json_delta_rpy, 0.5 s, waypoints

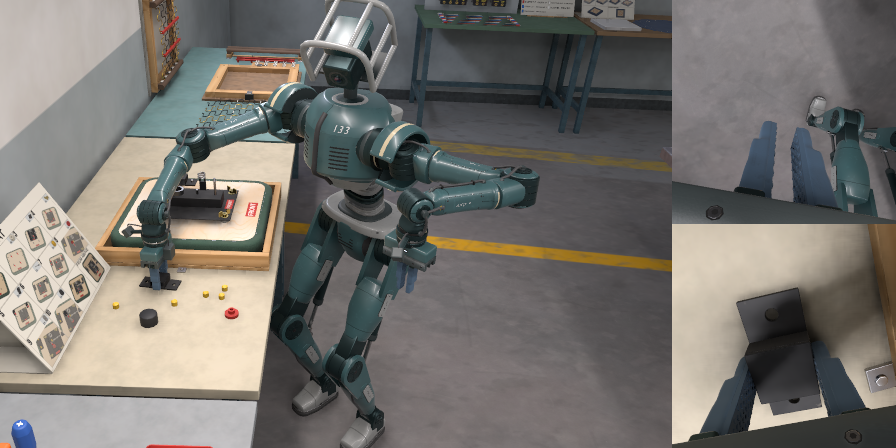R 581 -153 14, 0 1 -100, -79 -61 -1, 44. L 295 453 187, -1 -1 -100, 11 -99 1, 14. Base. Camera 1277 1165 1030, -63 -60 -50, -71 70 4

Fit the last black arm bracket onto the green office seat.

{"right": {"position": {"x": -13.9, "y": -28.8, "z": 66.6}, "rotation": {"roll": -0.1, "pitch": 0.0, "yaw": 3.0}, "grip": 0.31}, "left": {"position": {"x": 0.3, "y": -0.1, "z": 0.1}}, "base": {"forward": -0.1, "left": -0.1, "turn_left": 0.0}}
